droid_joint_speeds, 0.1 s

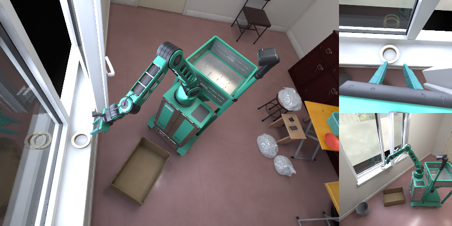R joints 29 32 26 101 33 19 23, 924 -303 864, 34 -36 -87, -77 -63 -4, 55. Camera 1143 137 1988, -50 -14 -86, -62 75 24

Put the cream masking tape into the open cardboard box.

[-0.13, 0.19, -0.13, -0.07, 0.17, -0.23, 0.01, 0.57]
